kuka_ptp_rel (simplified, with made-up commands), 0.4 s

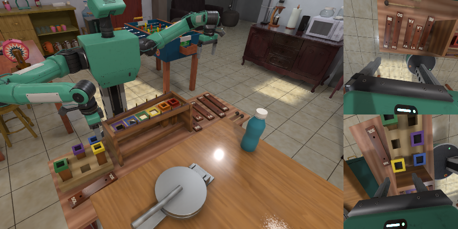R joints 96 51 -87 103 -84 96 -38, 578 -272 231, -1 1 -100, -100 1 1, 63. L joints 6 108 16 112 115 -103 26, 410 489 380, 0 0 -100, 0 -100 0, 110. Torso joints 552. Base. Camera 1243 -332 800, -65 44 -62, 55 83 2

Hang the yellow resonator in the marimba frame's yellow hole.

R: PTP_REL {A1 -3.43, A2 1.65, A3 -1.27, A4 -0.04, A5 -3.27, A6 -3.20, A7 -1.94}
L: PTP_REL {A1 0.07, A2 -0.02, A3 -0.01, A4 0.06, A5 0.00, A6 -0.03, A7 0.05}
